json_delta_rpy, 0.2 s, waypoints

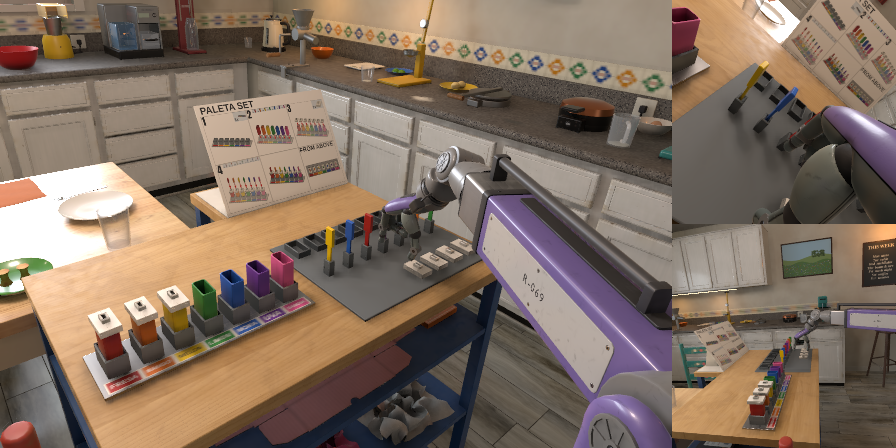R 634 -246 94, 0 0 -100, 100 3 0, 42, tips 15 6 122, 15 89 122, 7 36 86, -8 32 78, -19 32 70. Base. Camera 39 409 589, 68 -57 -46, -62 -78 4

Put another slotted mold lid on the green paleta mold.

{"arm": {"position": {"x": -4.4, "y": -57.7, "z": -20.7}, "rotation": {"roll": -0.4, "pitch": 0.1, "yaw": -0.1}, "thumb": {"thumb_x": 0.6, "thumb_y": 0.3, "thumb_z": 0.5}, "index": {"index_x": 0.1, "index_y": 0.1, "index_z": -0.6}, "middle": {"middle_x": -0.8, "middle_y": -0.6, "middle_z": -0.1}, "little": {"little_x": 0.6, "little_y": -0.5, "little_z": -0.5}}, "base": {"forward": 0.0, "left": 0.1, "turn_left": 0.0}}
